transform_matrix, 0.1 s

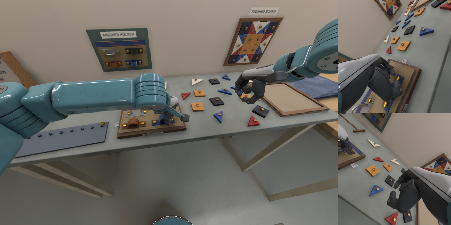R 473 -309 132, 0 0 -100, 100 0 0, 4, tips 18 33 107, 18 61 108, 6 44 74. L 503 -65 35, 0 0 -100, -89 46 0, 8, tips 18 -30 107, 18 -63 108, 7 -43 70. Base. Head -9 46. Camera 206 -12 381, 69 -11 -72, -15 -99 0
right matrix: 0.002 1.000 0.000 0.473 1.000 -0.002 0.003 -0.309 0.003 0.000 -1.000 0.132; gripper: 0.004; thumb: 0.018 0.033 0.107; index: 0.018 0.061 0.108; middle: 0.006 0.044 0.074
left matrix: -0.460 -0.888 -0.001 0.503 -0.888 0.460 0.000 -0.065 0.000 0.001 -1.000 0.035; gripper: 0.008; thumb: 0.018 -0.030 0.107; index: 0.018 -0.063 0.108; middle: 0.007 -0.043 0.070
base: 0.000 0.000 0.000
head: -0.153 0.798

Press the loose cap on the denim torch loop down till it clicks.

right index: 0.018 0.060 0.108; middle: 0.006 0.043 0.074
left matrix: -0.460 -0.888 0.000 0.504 -0.888 0.460 0.001 -0.063 -0.001 0.000 -1.000 0.045; index: 0.017 -0.063 0.108; middle: 0.007 -0.043 0.074
